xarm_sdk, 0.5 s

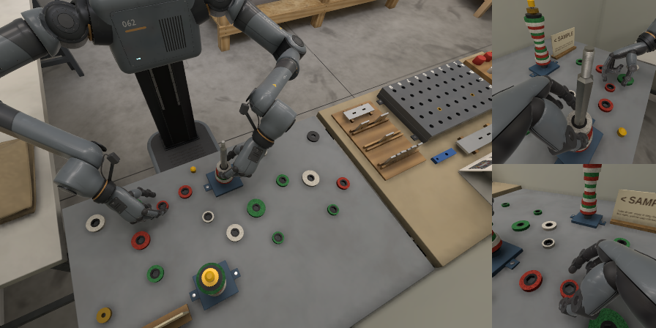R 536 -190 839, -16 55 -82, 99 14 -10, 28, tips 17 16 124, 26 77 125, 6 44 75, -13 40 67. L 543 40 906, -42 -41 -81, -80 59 11, 24, tips 17 -18 123, 26 -73 125, 6 -45 64, -13 -42 57. Camera 873 -102 1555, -42 27 -87, 45 89 6
right.set_servo_cartesian([535.7, -189.8, 838.9, -172.9, -34.2, 93.9])
right.set_gripper_position(244)
right.move_thumb(17.1, 16.1, 123.6)
right.move_index(26.2, 76.6, 124.9)
right.move_middle(5.6, 43.7, 75.0)
right.move_ring(-13.1, 40.3, 67.0)
left.set_servo_cartesian([543.4, 40.2, 906.2, 172.3, -35.1, -122.3])
left.set_gripper_position(216)
left.move_thumb(16.9, -18.1, 123.4)
left.move_index(25.9, -73.1, 124.5)
left.move_middle(5.6, -45.0, 63.8)
left.move_ring(-13.5, -42.0, 57.2)

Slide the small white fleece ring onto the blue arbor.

right.set_servo_cartesian([535.9, -190.2, 838.6, -172.9, -34.3, 93.8])
right.set_gripper_position(242)
right.move_thumb(17.2, 15.9, 123.6)
right.move_index(26.1, 76.5, 124.5)
right.move_middle(5.6, 44.0, 75.0)
right.move_ring(-13.1, 40.3, 67.2)
left.set_servo_cartesian([543.6, 39.9, 893.1, 172.4, -35.0, -122.3])
left.set_gripper_position(234)
left.move_thumb(17.0, -16.7, 123.5)
left.move_index(25.9, -75.1, 124.9)
left.move_middle(5.6, -45.0, 63.7)
left.move_ring(-13.2, -41.3, 57.9)
